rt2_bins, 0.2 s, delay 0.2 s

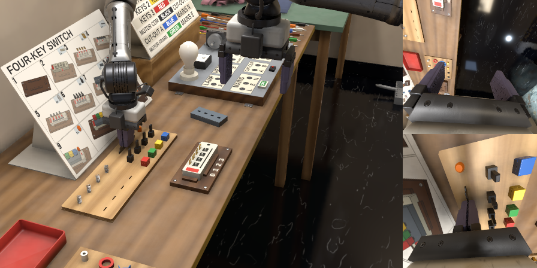R 297 -405 828, -1 0 -100, 0 100 0, 1. L 477 -39 1141, 0 0 -100, 0 100 0, 94. Base. Camera 1263 150 1528, -80 -29 -53, -35 94 0

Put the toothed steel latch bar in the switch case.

0 128 128 135 128 128 128 254 128 128 128 128 128 128 0 128 128 128
